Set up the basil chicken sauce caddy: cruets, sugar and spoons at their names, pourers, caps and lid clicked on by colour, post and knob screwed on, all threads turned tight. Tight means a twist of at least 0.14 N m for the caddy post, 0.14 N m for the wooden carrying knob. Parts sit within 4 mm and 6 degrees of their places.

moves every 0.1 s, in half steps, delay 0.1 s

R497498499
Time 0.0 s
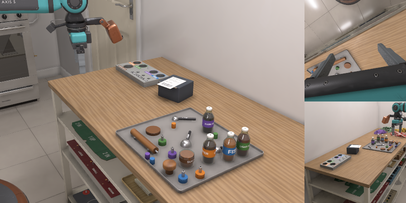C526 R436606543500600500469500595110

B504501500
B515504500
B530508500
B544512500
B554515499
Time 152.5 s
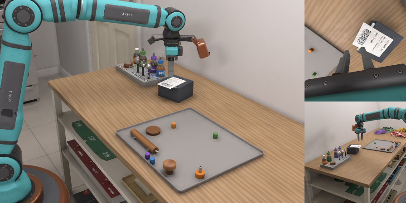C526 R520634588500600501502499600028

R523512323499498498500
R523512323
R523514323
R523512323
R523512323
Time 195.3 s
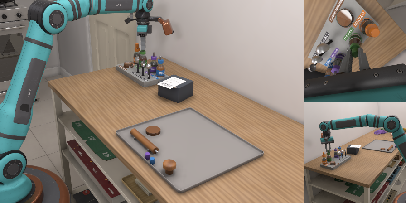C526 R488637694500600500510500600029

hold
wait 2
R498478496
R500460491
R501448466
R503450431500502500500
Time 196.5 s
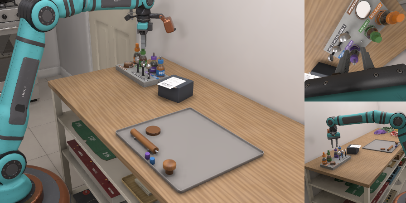C526 R489629671500600500511500599029

R510512318500506500504
R510514318499508498500
R510514318499508498500
R510514318499508498500
R510514318500508500500
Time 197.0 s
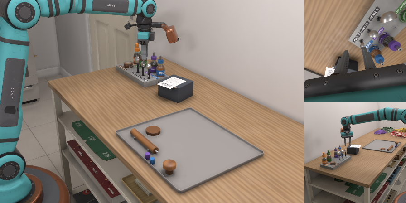C526 R491632638500600501516499599033

R510514318498508501500
R510514318498508501500
R510514318497508499500
R510514318499508498500
R510514318499508498500
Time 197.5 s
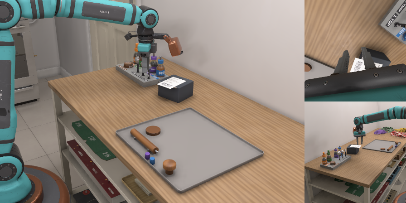C526 R493636604500600501521500598033

R510514318499508498500
R510514318497508499500
R510514318497510499500
R510514318497510499500
R510514320498510501500
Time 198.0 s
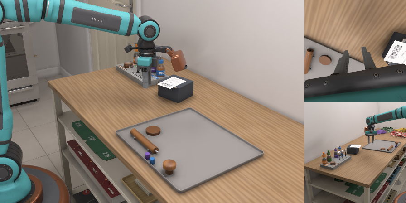C526 R495639570500600501527499596033

R510512320498508501500
R510514320498508501500
R511514318497508499500
R510514318
R510514318497506499500
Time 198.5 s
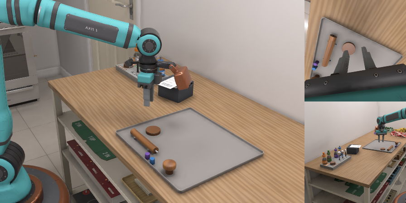C526 R497642536500600501532499595033

R510514320497506499500
R512516319497506499500
R511518322497506499500
R510524329
R510532345498504501500
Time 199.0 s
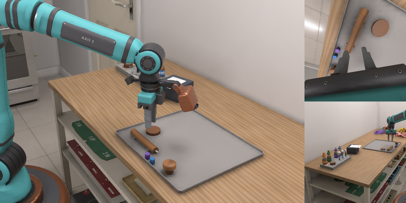C526 R499645503500600501536499593033

R506542383
R505546421
R502536459
hold
R499508494
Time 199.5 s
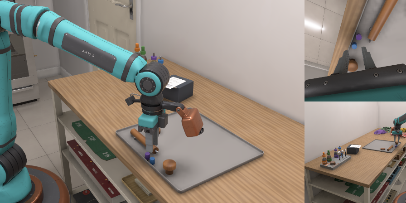C526 R500653484500600500537500593033

hold
hold
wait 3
R497498504
hold
hold
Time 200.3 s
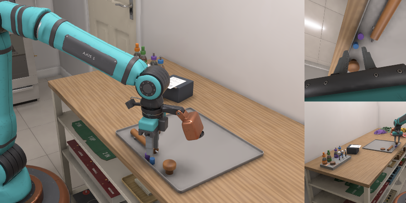C526 R500654483500600500537500593033

R499510503
R499522503
R499536503
R499542503
R499540503
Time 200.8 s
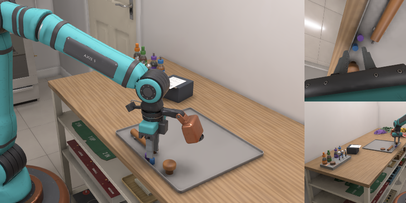C526 R500658484500600500537500593033

R498534501
R498522501
hold
hold
hold
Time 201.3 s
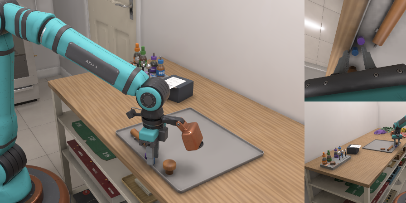C526 R500663484500600500537500593033

R498498501500502500475
hold
hold
hold
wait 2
R497478504
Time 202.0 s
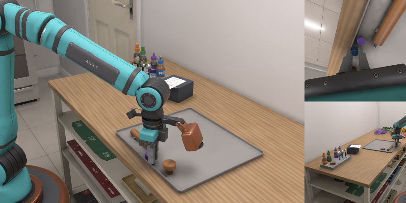C526 R500663484500600500538500592016

R498460510
R500440536
R501434569
R503438608
R505444639
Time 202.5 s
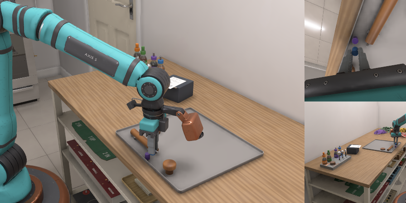C526 R500654491500600500538501592016

R506452658502498499500
R507456669
R506460672
R507462674
R507462675
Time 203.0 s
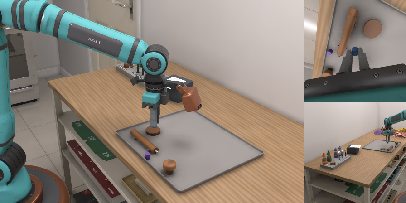C526 R502646522500600499537501593016

R507462675
R506462676
R506462676
R505462674
R505462674
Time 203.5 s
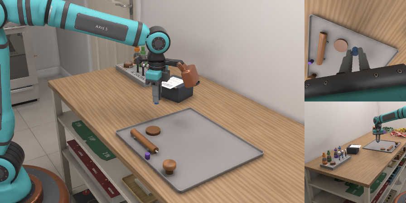C526 R504640554500600499537500593016

R507462674
R507464675
R507464675
R507462675
R507462674
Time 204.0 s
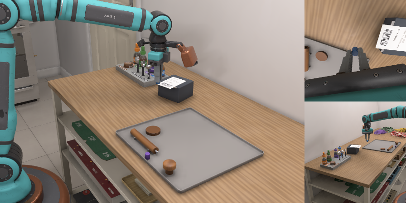C526 R506633587500600500537500593016

R507464674
R507464674
R507464674
R508464673
R508462673
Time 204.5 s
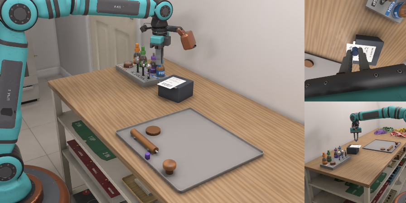C526 R508626620500600500537500593016

R508464673
R507468671
R506480658
R505494639
R504514601
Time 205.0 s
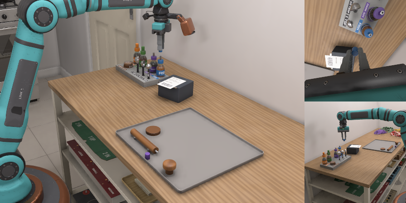C526 R510621651500600500537500593016

R501528564
R500526531
R499516512
hold
hold
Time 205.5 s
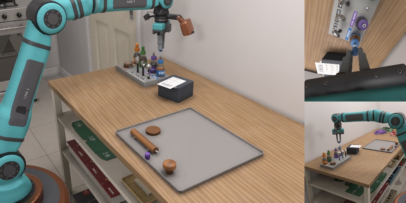C526 R510625659500600500537500593016

hold
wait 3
R500496496
R499496494
hold
hold
